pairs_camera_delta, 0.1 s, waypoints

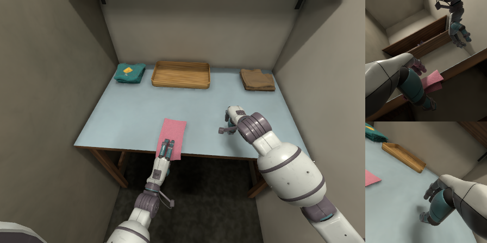R 224 18 791, 2 45 89, 8 -89 45, 45, tips 21 25 153, 30 91 154, 6 91 155. L -64 156 821, 23 -43 88, -10 88 46, 99, tips 21 2 153, 30 -117 155, 5 -117 155. Base. Camera 1528, 0 -63 -78

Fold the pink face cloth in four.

R: position x=+0 y=+0 z=+0 rotation rx=-0.2 ry=-0.4 rz=-0.6 grip=+1 thumb thumb_x=+0 thumb_y=+1 thumb_z=+0 index index_x=+0 index_y=-1 index_z=+0 middle middle_x=+0 middle_y=-1 middle_z=+0 | L: position x=+0 y=-3 z=-1 rotation rx=-0.1 ry=+0.0 rz=+0.0 grip=-9 thumb thumb_x=+0 thumb_y=-9 thumb_z=+1 index index_x=+0 index_y=+6 index_z=+1 middle middle_x=+1 middle_y=+3 middle_z=+0 | base forward=+0 left=+0 turn_left=+0.0
